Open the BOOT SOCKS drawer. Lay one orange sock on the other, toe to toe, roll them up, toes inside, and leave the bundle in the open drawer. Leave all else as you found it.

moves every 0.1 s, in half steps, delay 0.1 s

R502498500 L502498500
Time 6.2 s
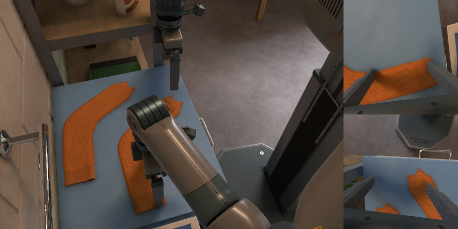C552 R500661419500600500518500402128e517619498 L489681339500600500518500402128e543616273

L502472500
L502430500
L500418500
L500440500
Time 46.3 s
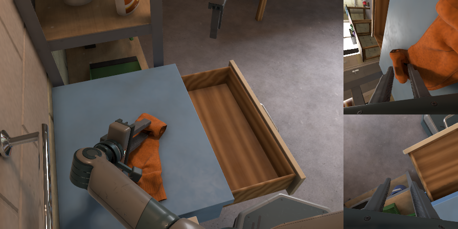C552 R541662472500600500467500406050e626585483 L482674376538553576476585453035e523625270

L487460447500450500500
L486452445496440502506
L494450468472462511500
L503452497442494517508
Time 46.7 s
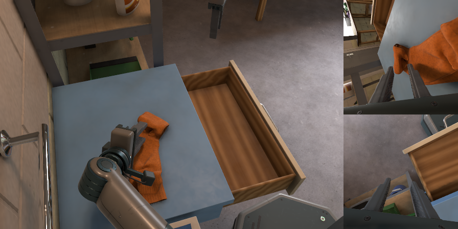C552 R541662472500600500467500406050e626585483 L480668368516555582489583446041e529628250

L505462526418522522500
L505476540404534526504
L506490543402534531500
L510498542405530537504
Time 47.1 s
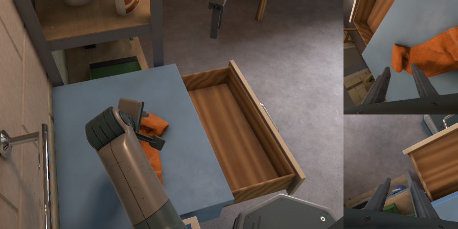C552 R541662472500600500467500406050e625585483 L481663372514586548474550418051e511612269

L514506542411526540500
L517508543417526540505
L516508541428522535500
L514506535441520529500
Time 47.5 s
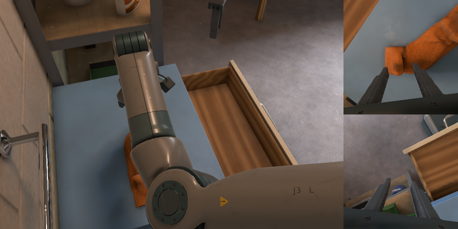C552 R541662472500600500467500406050e626585483 L483665380498600499455498411060e508599302

L510502522461512520500
hold
hold
hold
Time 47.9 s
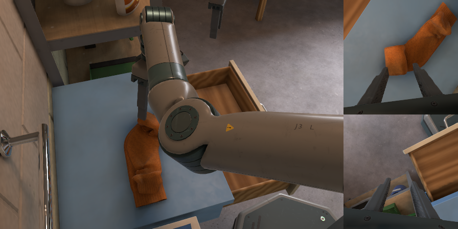C552 R541662473500600500467500406050e625585483 L485665384487597478451474417060e512595315

hold
hold
L510530502500502500500
L517558503500504500500
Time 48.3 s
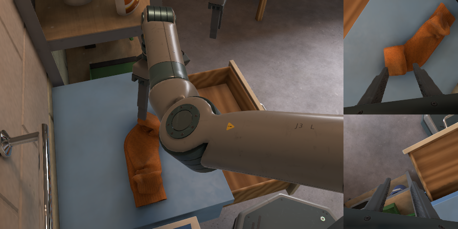C552 R541662472500600500467500406050e626585483 L485665384487597478451474417060e512596315

L521578502
L518572501500504500484
L513548499
L506526493503502501474
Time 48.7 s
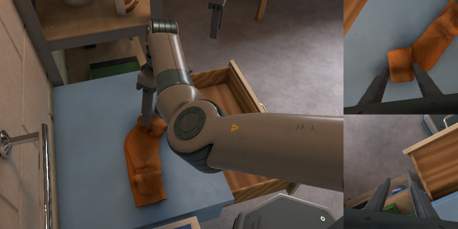C552 R541662472500600500467500406050e626585483 L487677385487596477449474418045e516601317

L496510486
L492506482501500502490
L492506482500500500490
L493504485500500500490
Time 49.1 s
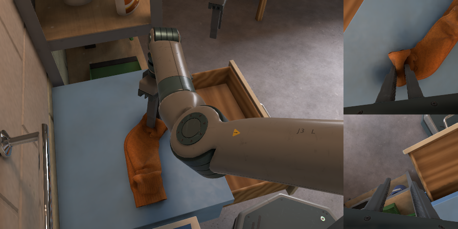C552 R541662472500600500467500406050e625585483 L487680383486597478449474418019e516602315

L495504489500500500490
L499502492500500500493
L500504496500500500494
L500504496500500500495
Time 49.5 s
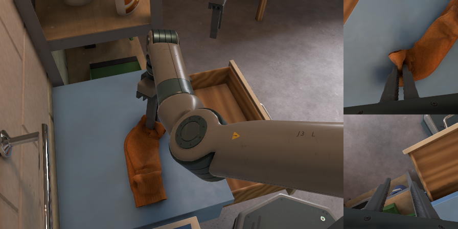C552 R541662472500600500467500406050e625585483 L486680382486596478449474418009e516602314

hold
L500500496503500497500
L497478488517500488500e473494455
L490452478536498477500
L484428465558498463500
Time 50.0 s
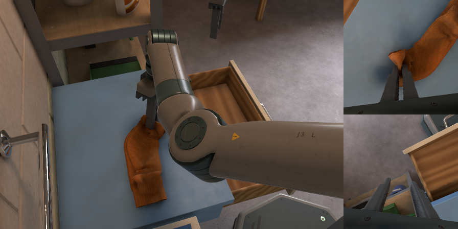C552 R541662473500600500467500406050e625585483 L486678381488598482448478417009e512602308

L480418456575494453500
L478438451582482454500
L478466451583468460500
L480494452580460464500
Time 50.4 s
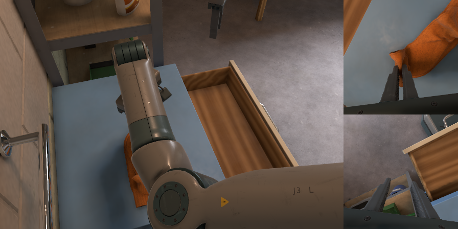C552 R541662472500600500467500406050e626585483 L483668375511597522453525415008e509608278

L483510453577456467500
L486520456576454474500
L490524458574454480500
L492524464566458486500
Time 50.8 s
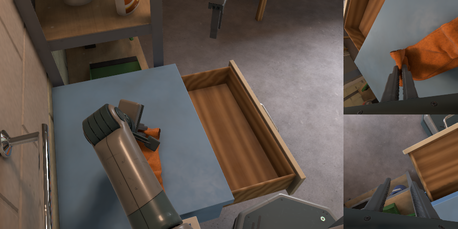C552 R541662472500600500467500406050e626585483 L480670368516576563480565427008e523623254

L495520469553466491513
L495510480533476496500
L498502490517486499521
L498490496
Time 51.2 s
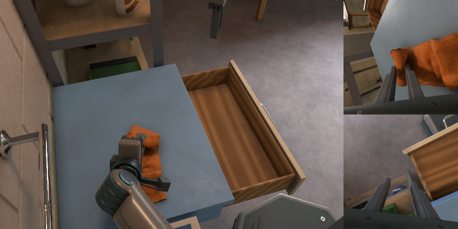C552 R541662472500600500467500406050e626585483 L480673364506555584496584446036e535632246

L500484496
L504474479502490499500
L508468459500480500500
L509460443500462500500
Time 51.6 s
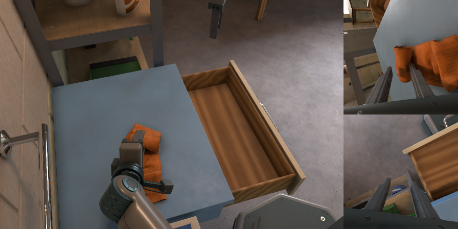C552 R541662472500600500467500406050e625585483 L479671362503553585498585447042e537632241

L508452444496454500506
L506454469472468497500
L501458497445492494506
L495472524422510492500
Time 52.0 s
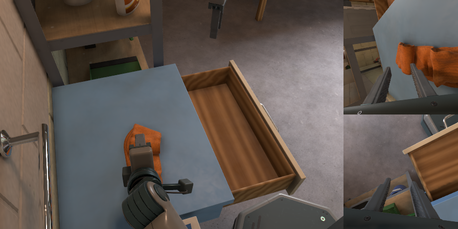C552 R542662472500600500467500406050e626585483 L481664355486560579510580441054e539630235

L489482534407518489504
L491492539403532498500
L496496544404550511504
L503502549405566519500
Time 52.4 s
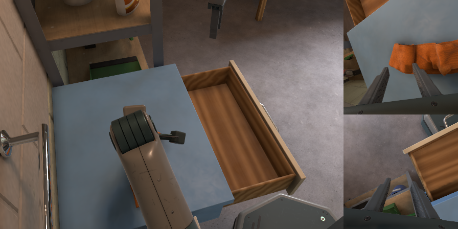C552 R541662472500600500467500406050e625585483 L479662361497591541503541409062e516617262

L503506556409574522504
L504506553415570521500
L502504548428562520500
L501500532449542514500
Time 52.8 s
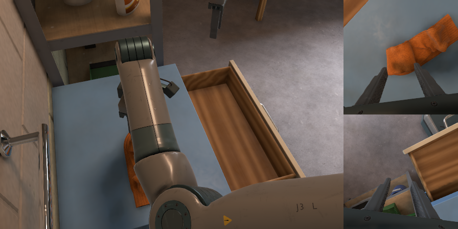C552 R541662472500600500467500406050e626585483 L480664370493600493463491407066e508602296

L500496515473524508500
hold
hold
hold
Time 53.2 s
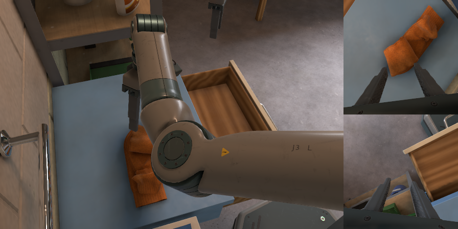C552 R541662472500600500467500406050e625585483 L480664373487597477451474417066e509598305

hold
L504520498500490500500
L507540497500480500500
L511562495500470500500
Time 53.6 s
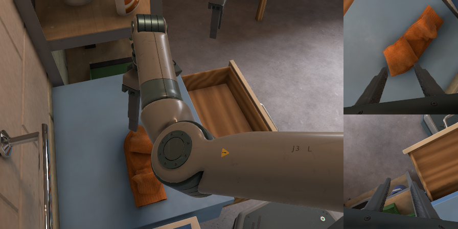C552 R541662472500600500467500406050e626585483 L480665374487597477453474416066e510599306

L510568493500468500500
L508562494501470502500e521518523
L506548495501476502483
L505530491
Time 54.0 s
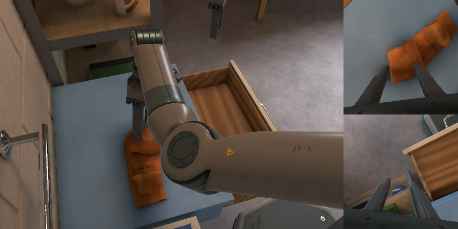C552 R541662472500600500467500406050e626585483 L481676373492596475469474409066e513603309

L502516490502492499471
L499508483
L495506480500500500490
L496504477500500500490
